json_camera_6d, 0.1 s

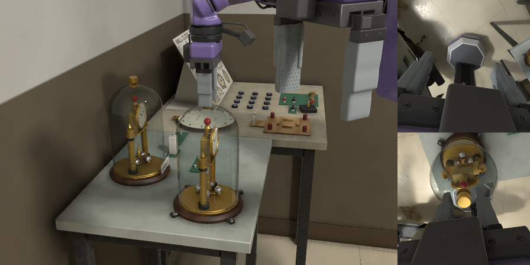R 19 -73 958, 2 93 37, 23 -36 90, 36. L 123 -42 464, 2 93 37, -44 -33 84, 94. Base. Camera 551, -2 -93 -37
{"right": {"position": [0.019, -0.073, 0.958], "rotation": [-0.974, -0.062, 0.218, 0.225, -0.364, 0.904], "gripper": 0.036}, "left": {"position": [0.123, -0.042, 0.464], "rotation": [-0.897, 0.179, -0.403, -0.441, -0.327, 0.836], "gripper": 0.094}, "base": [0.000, 0.000, 0.000]}

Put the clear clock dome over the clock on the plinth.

{"right": {"position": [0.018, -0.084, 0.954], "rotation": [-0.974, -0.062, 0.218, 0.226, -0.364, 0.904], "gripper": 0.036}, "left": {"position": [0.123, -0.042, 0.464], "rotation": [-0.897, 0.179, -0.403, -0.441, -0.326, 0.836], "gripper": 0.094}, "base": [0.000, 0.000, 0.000]}
